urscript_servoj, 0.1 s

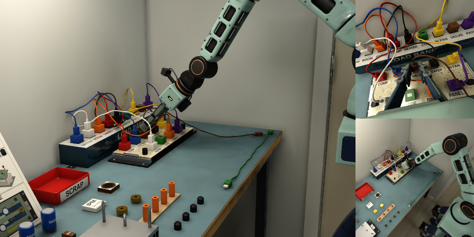R joints 17 47 11 104 2 -15 -16, 708 -75 72, 71 -2 -71, 0 -100 3, 23. Torso joints 378. Base. Camera 20 1166 479, 41 -87 -27, -91 -42 -1
servoj([0.2939, 0.8154, 0.1931, 1.8219, 0.0370, -0.2644, -0.2733])
rq_move(212)
set_torso([0.378])
set_base([0.000, 0.000, 0.0000])

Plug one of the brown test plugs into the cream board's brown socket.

servoj([0.2956, 0.8035, 0.1949, 1.8385, 0.0361, -0.2781, -0.2724])
